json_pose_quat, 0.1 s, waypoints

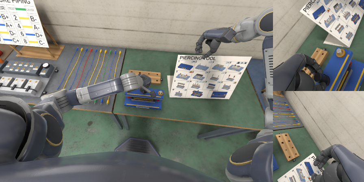R 513 -219 394, 0 0 -100, 87 50 0, 17, tips 15 31 125, 23 63 125, 6 63 125, -10 40 66, -21 39 60. L 438 9 154, 0 1 -100, -89 45 1, 18, tips 16 -31 124, 23 -64 125, 6 -63 125, -9 -40 63, -21 -39 57. Base. Head 8 62. Camera 97 9 765, 46 7 -88, 14 -99 0
{"right": {"position": [0.513, -0.219, 0.394], "rotation": [0.002, -0.501, -0.866, -0.001], "gripper": 0.017, "thumb": [0.015, 0.031, 0.125], "index": [0.023, 0.063, 0.125], "middle": [0.006, 0.063, 0.125], "ring": [-0.010, 0.040, 0.066], "little": [-0.021, 0.039, 0.060]}, "left": {"position": [0.438, 0.009, 0.154], "rotation": [0.001, -0.523, 0.852, 0.005], "gripper": 0.018, "thumb": [0.016, -0.031, 0.124], "index": [0.023, -0.064, 0.125], "middle": [0.006, -0.063, 0.125], "ring": [-0.009, -0.040, 0.063], "little": [-0.021, -0.039, 0.057]}, "base": [0.000, 0.000, 0.000], "head": [0.139, 1.081]}

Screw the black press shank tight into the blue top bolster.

{"right": {"position": [0.513, -0.220, 0.394], "rotation": [0.001, -0.500, -0.866, 0.001], "gripper": 0.016, "index": [0.024, 0.062, 0.126], "middle": [0.006, 0.063, 0.126]}, "left": {"rotation": [0.001, -0.333, 0.943, 0.005], "gripper": 0.003, "thumb": [0.016, -0.043, 0.120], "index": [0.022, -0.058, 0.123], "middle": [0.006, -0.058, 0.123], "ring": [-0.009, -0.040, 0.061], "little": [-0.020, -0.040, 0.055]}, "head": [0.137, 1.071]}
